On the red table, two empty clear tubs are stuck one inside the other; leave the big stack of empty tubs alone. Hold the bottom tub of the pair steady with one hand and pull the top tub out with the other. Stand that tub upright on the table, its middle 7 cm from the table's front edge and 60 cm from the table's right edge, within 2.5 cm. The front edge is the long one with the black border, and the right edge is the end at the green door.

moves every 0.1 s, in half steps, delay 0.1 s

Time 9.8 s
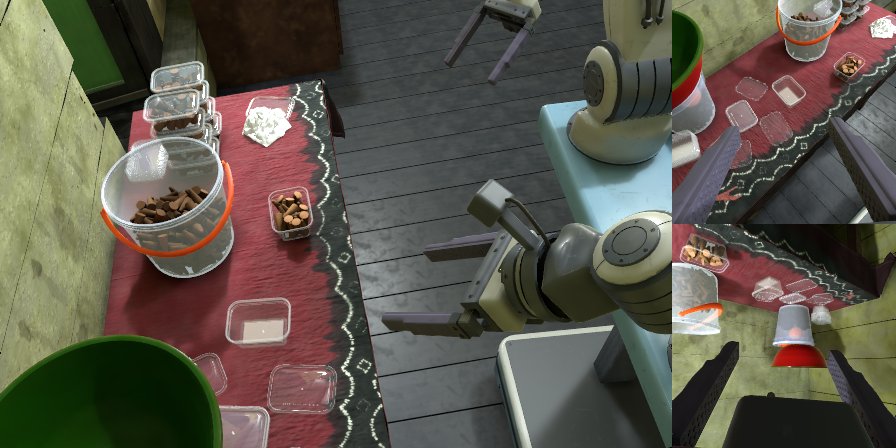C551 R538657453439549438568493427080e581562455 L505629331437566542554497584080e606551322

hold
R495500497504496499500 L495508505499498498500
R490502492507488496500 L489520513498496492500
R479504485514478492500 L479538524496492486500
R472506481520470490500 L473552530493490483500
R467508478525464491500 L468560535493486483500
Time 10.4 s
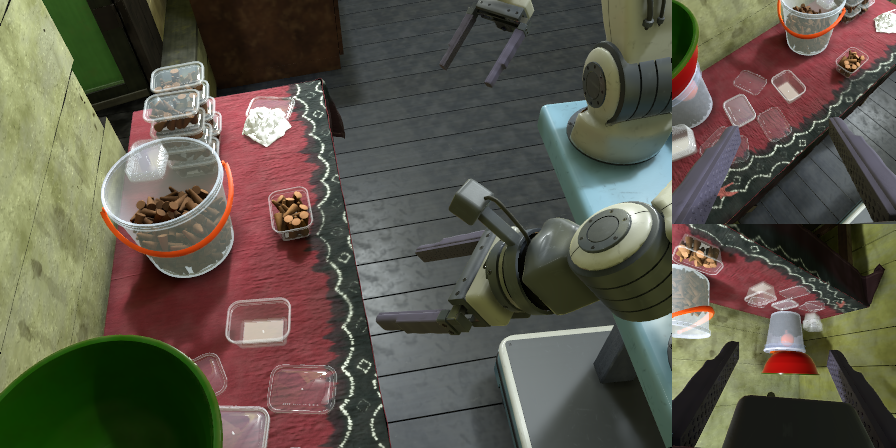C551 R536658451446554436574495433080e579562453 L502633334440570539551496586080e603550320

R465508476527462491500 L467564538492486484500
R464510472527460491500 L469566539490484486500
R462510473527462493500 L469566537489484489500
R462512473528462495500 L469566537487484491500
R461512471526462495500 L469566537488484493500
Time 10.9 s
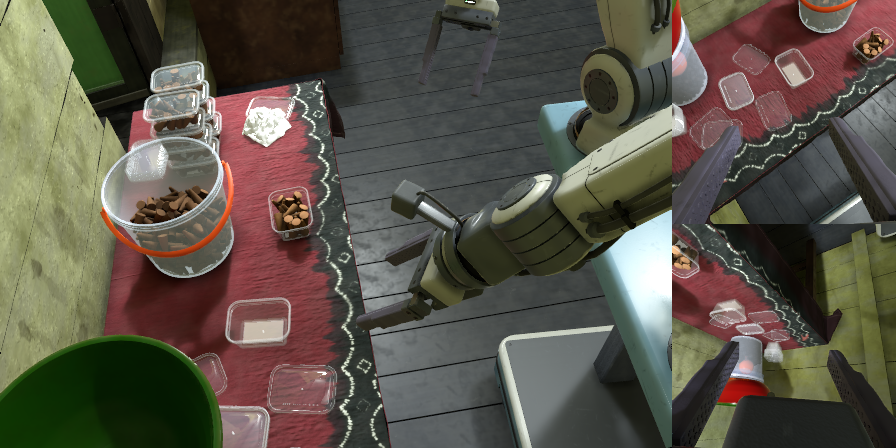C551 R528660445469570436590501457080e569559445 L495647342444579527540497592080e587549318

R459512470526462497500 L469564537487484497500
R457512470526460497500 L470564535487484499500
R454512469527462499500 L470564535486484502500
R454514467527462499500 L470566535486484504500
R451518465527462501500 L472566534487484506500
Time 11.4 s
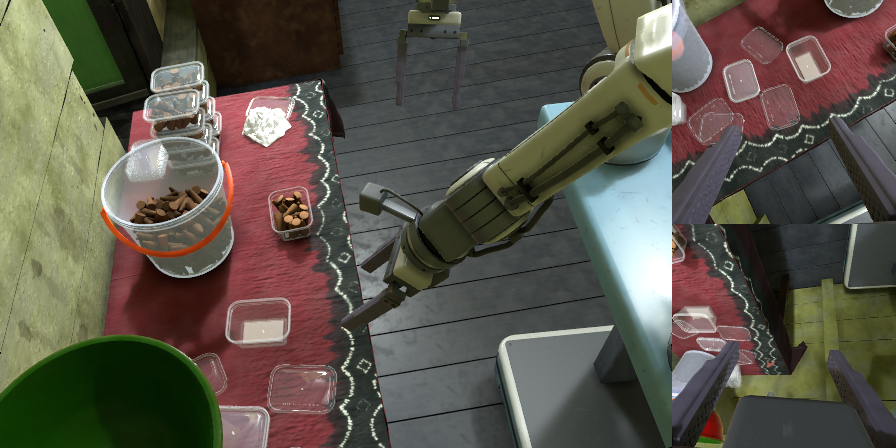C551 R519663439489583445599504486080e562557437 L488662350444582511528506596080e569552325

R449518464528462503500 L472566534487486507500
R447520462528462505500 L472566534488486509500
R445522463528462505500 L472566534489486511500
R444526459527462507500 L471566532491488515500
R441528458527462507460 L471566532492488517500
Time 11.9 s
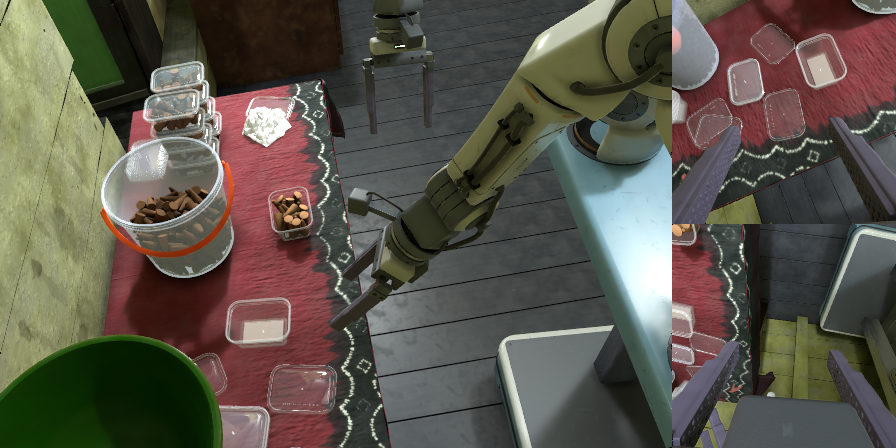C551 R507667431501593463598506516080e554557429 L482677357438579497516517597080e553561339

R436530455525462510460 L471566532492488519500
R431532452526462512460 L473568532492488519500
R428536449525462516476 L473568532495490520500
R425540445525464516500 L475568531496492524500
R421544442524464519500 L475568531498492525500
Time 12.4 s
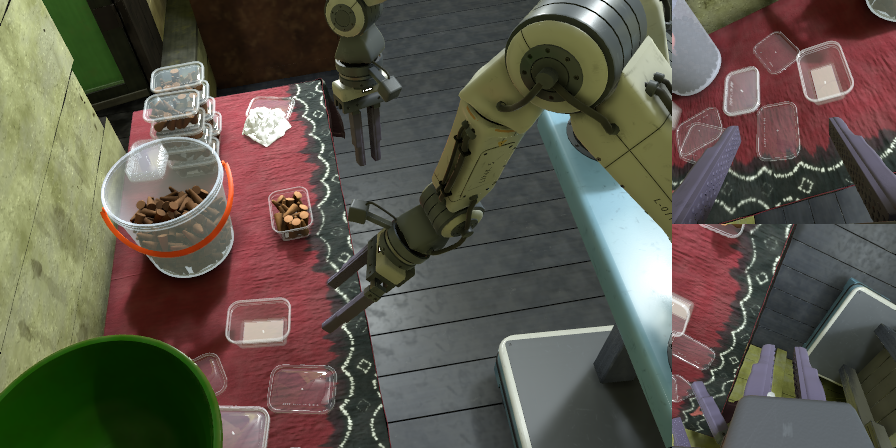C551 R493674420501598483589507545016e545560421 L476692365429569487505523597080e541577356

R416548440524464521500 L475568529501492527500
R410554435521464523500 L475568529503494526500
R405560432519466526500 L475566529503494528500
R403564431515466527500 L476564527505494528500
R402568429513468527500 L478560527507496527500
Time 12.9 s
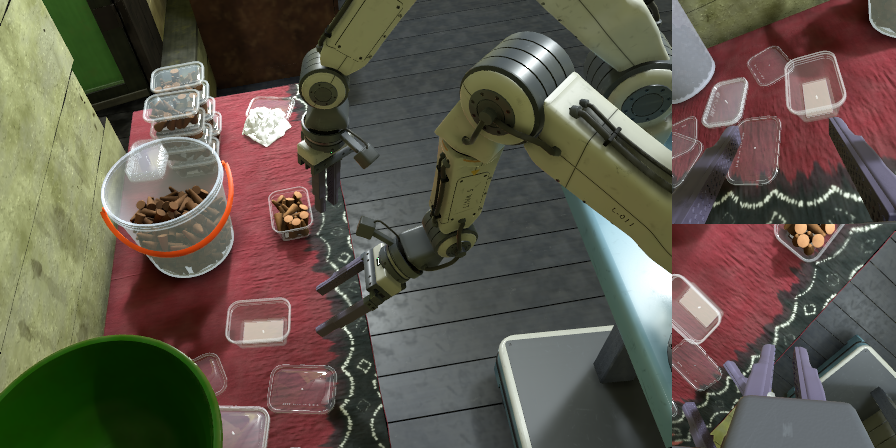C551 R473686407487599498572510569016e533568410 L470707371417553484495522597080e535599369

R402572429510470528500 L479556524509496527500
R402574429506472530500 L481554522511498526500
R413570436503476526500 L484548519511498524500
R426562447500480523500 L488540516510498522500
R449542464498486517500 L491526513
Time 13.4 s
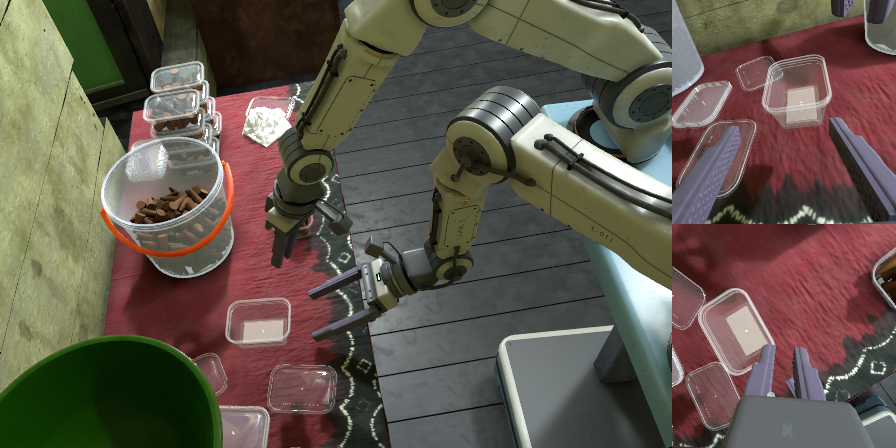C551 R453702392468595500553518583016e520583400 L466719376409538484489514598080e533621376

R473522482 L495514505504500507500
hold
R498500499
hold
hold
R496506499502496501500 L494508500501500502500
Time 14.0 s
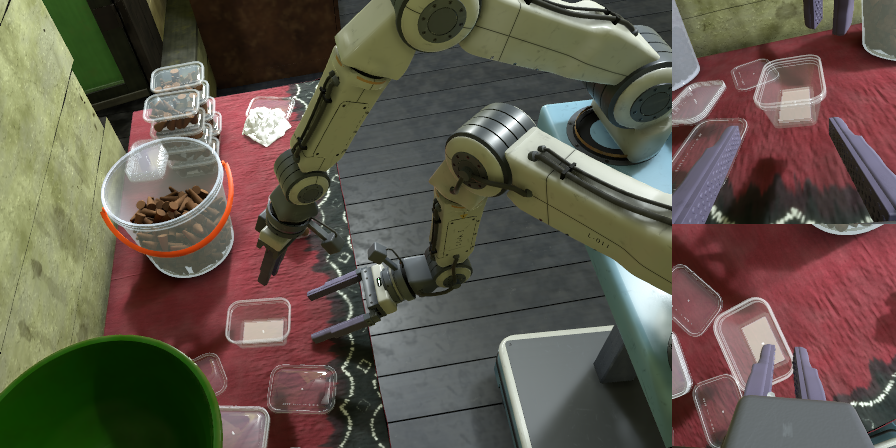C551 R448706388463593497548522585016e516589398 L465721377407533485488511599080e533628377

R489516497506488500500 L484520500502502501500
R480530495511480501500 L469534500503504503500
R478538494515472500500 L454540500505506503500
R478540494515468500500 L446534500505508505500
R480538495516464500500 L444524498507508504500
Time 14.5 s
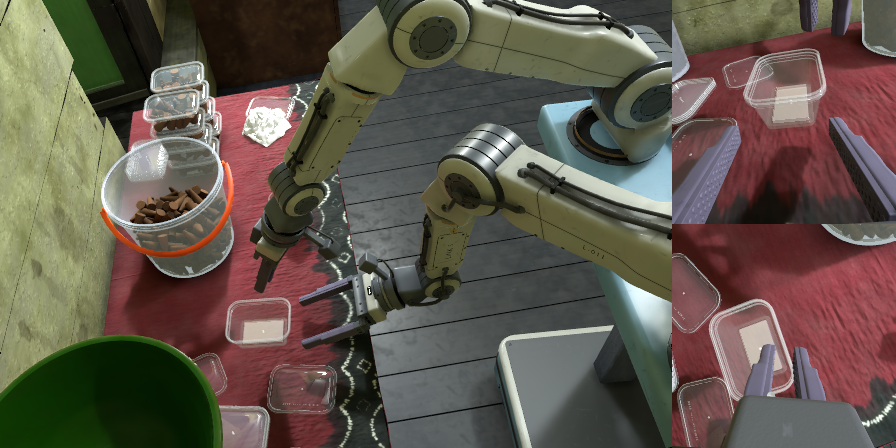C551 R445711388463593499536516592016e513593397 L459727377406532488490508599080e531634375

R484534496516464500500 L446514500507508504500
R489532497518464499500 L448508499507506502500
R491530498518464499500 L452504498505506503500
R496528499516464498500 L456502499504506501497
R498524501514470498500 L463502500504506501500
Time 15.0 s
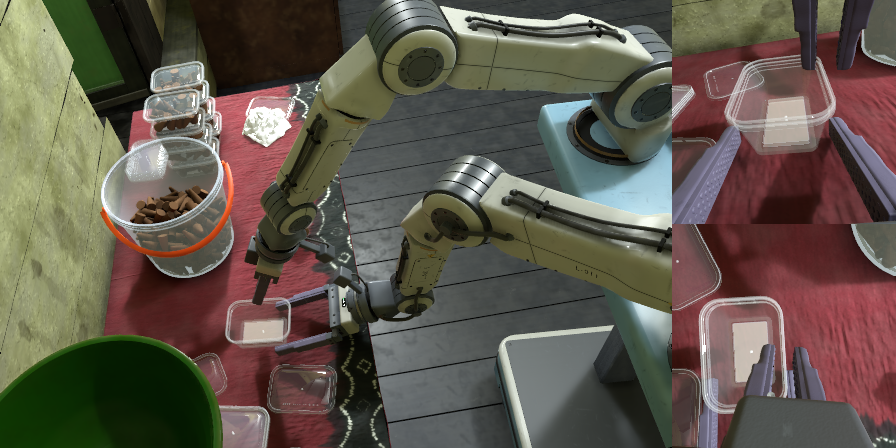C551 R442719387463593501510503599016e510601395 L447730377405530494495503600079e526640368

R498520501510480499500 L469500500504504501497
R500516500 L479500499
R500508500502496499500 L489500499502502499497
L496500499500500500500
L500500500500500500497
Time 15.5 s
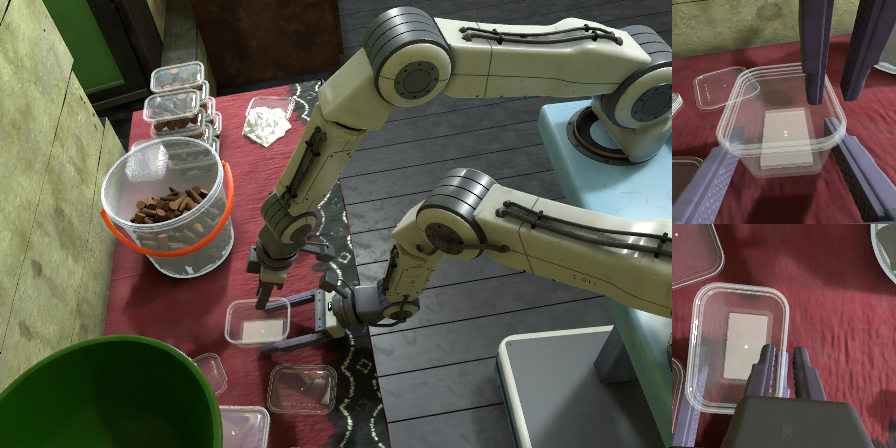C551 R441722387464593501497497600016e509605395 L442730377405530497497501600071e523642365

hold
L502500499500500500497
hold
R500500500500500500497 L500500500500500500497
hold
R500500500500500500497
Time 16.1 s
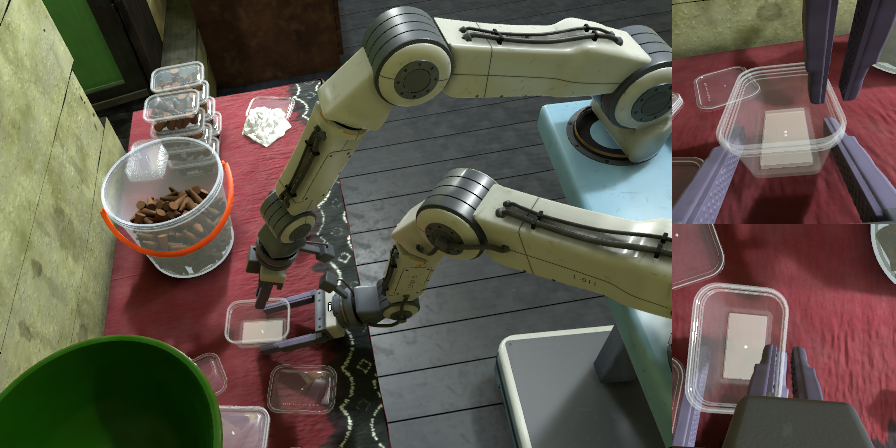C551 R441722387464593501498498600013e509605395 L442730377405530497497501600070e523642365

hold
R500500500500500500497
L500500500500500500497
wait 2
L501500498500500500497
hold
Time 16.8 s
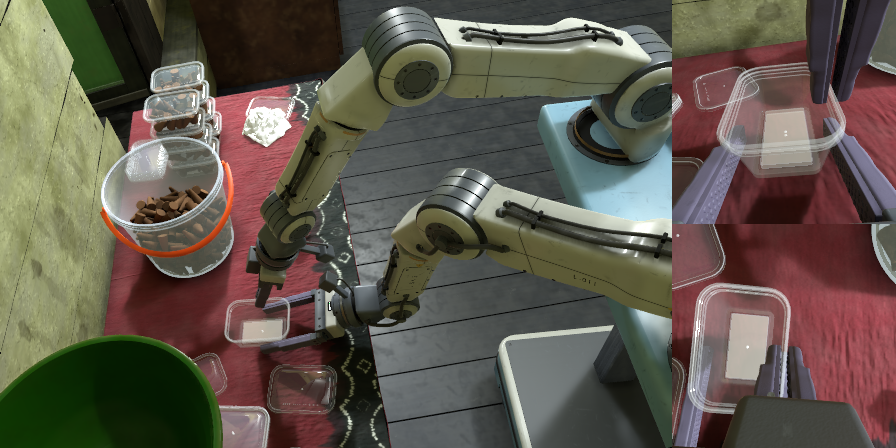C551 R441722387464593501498498600005e509605395 L442730377405530497497501600069e523642365

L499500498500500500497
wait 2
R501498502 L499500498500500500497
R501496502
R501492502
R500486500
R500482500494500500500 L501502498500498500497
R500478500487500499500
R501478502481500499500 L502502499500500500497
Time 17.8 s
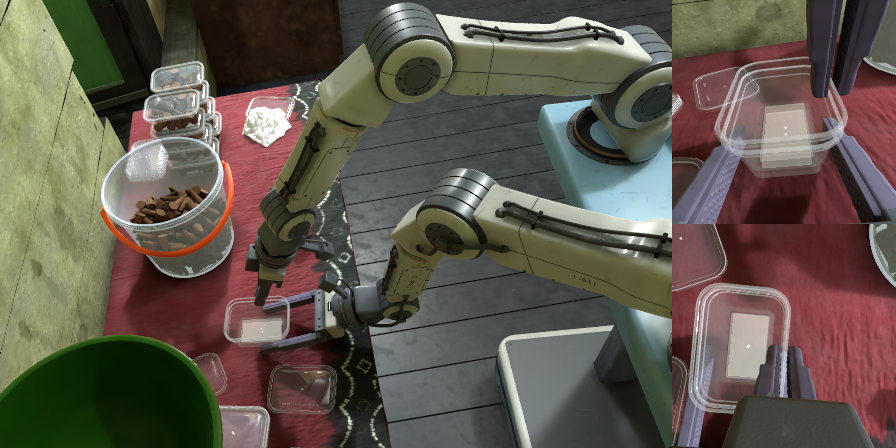C551 R441720386464593500498499600005e509603395 L442730377404529497497501600069e523642365

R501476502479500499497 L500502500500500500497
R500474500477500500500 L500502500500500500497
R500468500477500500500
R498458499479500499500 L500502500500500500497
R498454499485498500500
